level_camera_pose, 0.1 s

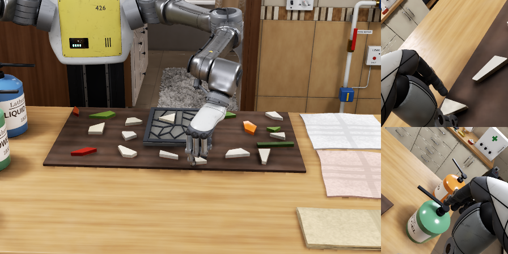R -524 412 1431, 0 100 0, 13 0 -99, 104, tips 9 -10 133, 25 112 135, 7 113 135, -11 113 131. L 30 705 1289, 0 100 0, 53 0 85, 21, tips 14 -25 134, 16 -77 136, 7 -47 80, -11 -43 71. Base. Camera 733, 1 43 90, 100 -1 0
R369603608500600500513500401104t500500500i500500500m500500500r500500500 L508676572500600500553500585021t500500500i500500500m500500500r500500500 B500500500

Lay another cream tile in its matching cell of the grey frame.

L508677572500600500553500585020
